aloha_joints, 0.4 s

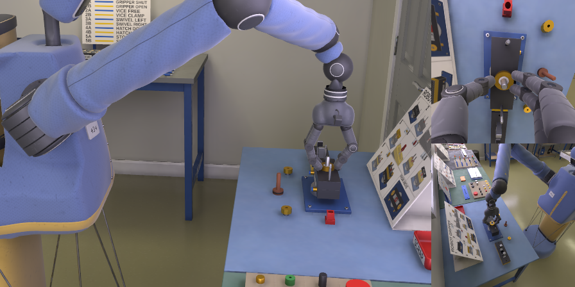R joints 125 16 -123 94 -68 33 -11, 796 -39 101, -3 -2 -100, -100 8 2, 30, tips 0 -27 176, 15 26 178, -15 25 178. Torso joints 507. Base. Camera 500 -1492 680, -1 94 -34, 100 1 1
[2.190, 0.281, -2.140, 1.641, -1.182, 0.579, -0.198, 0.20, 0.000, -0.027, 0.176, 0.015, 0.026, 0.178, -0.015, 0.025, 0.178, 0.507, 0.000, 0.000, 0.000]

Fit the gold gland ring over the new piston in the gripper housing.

[2.190, 0.281, -2.140, 1.640, -1.182, 0.580, -0.199, 0.25, 0.000, -0.032, 0.176, 0.015, 0.030, 0.178, -0.015, 0.029, 0.178, 0.507, 0.000, 0.000, 0.000]
